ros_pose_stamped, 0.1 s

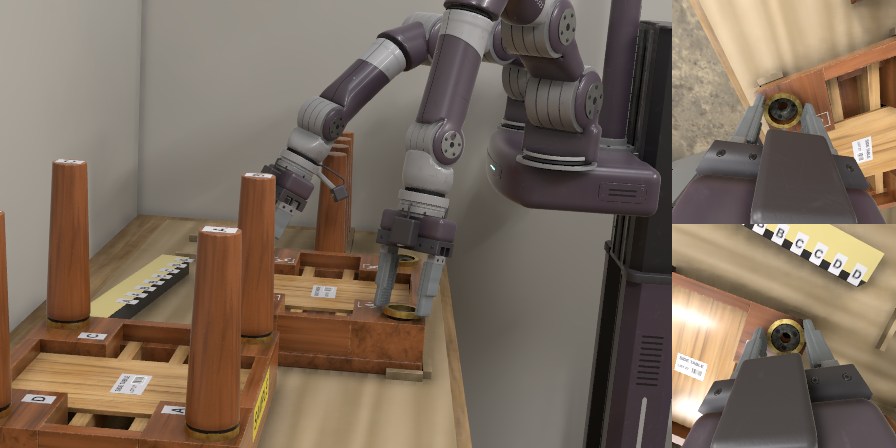R 539 247 947, 41 24 -88, 49 -87 -1, 54. L 302 538 947, 12 21 -97, 86 -50 0, 54. Base. Camera 344 2016 1391, 4 -97 -22, -100 -5 6
right_pose: {position: {x: 0.5392, y: 0.2468, z: 0.9471}, orientation: {x: -0.938, y: -0.247, z: -0.234, w: 0.065}}
right_gripper: {position: 0.0539}
left_pose: {position: {x: 0.3025, y: 0.5385, z: 0.9467}, orientation: {x: -0.861, y: -0.494, z: -0.107, w: 0.062}}
left_gripper: {position: 0.0540}
base: {forward: 0.0000, left: 0.0000, turn_left: 0.000}

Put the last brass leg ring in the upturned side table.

right_pose: {position: {x: 0.5391, y: 0.2472, z: 0.9459}, orientation: {x: -0.938, y: -0.247, z: -0.233, w: 0.065}}
right_gripper: {position: 0.0689}
left_pose: {position: {x: 0.3021, y: 0.5381, z: 0.9499}, orientation: {x: -0.860, y: -0.493, z: -0.111, w: 0.067}}
left_gripper: {position: 0.0441}
base: {forward: 0.0000, left: 0.0001, turn_left: 0.000}
